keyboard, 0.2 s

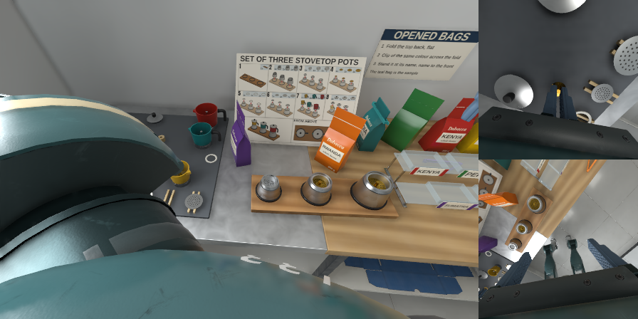R 355 162 199, 0 100 0, 71 0 -71, 110. L -460 508 427, 0 100 2, 18 2 -98, 8. Base. Head 45 47. Camera 538, 0 73 68, 100 0 0

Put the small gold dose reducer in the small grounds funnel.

L> d13 r20 x8
